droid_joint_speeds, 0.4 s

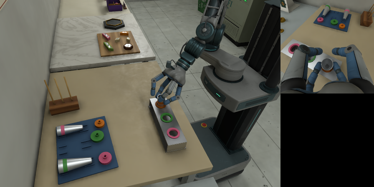R joints 77 -120 11 134 17 -8 154, 493 72 110, 68 24 -69, -23 -83 -51, 50, tips 0 -33 156, 33 0 156, 0 36 157, -36 0 157. Torso joints 580. Base. Camera 816 672 735, -27 -70 -67, -94 34 2

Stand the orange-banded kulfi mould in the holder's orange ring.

[0.00, 0.00, 0.00, 0.00, 0.00, 0.00, 0.00, 0.55, 0.000, -0.028, 0.002, 0.028, 0.000, 0.003, 0.000, 0.033, 0.003, -0.034, 0.000, 0.003, 0.000, 0.000, 0.000, 0.000]
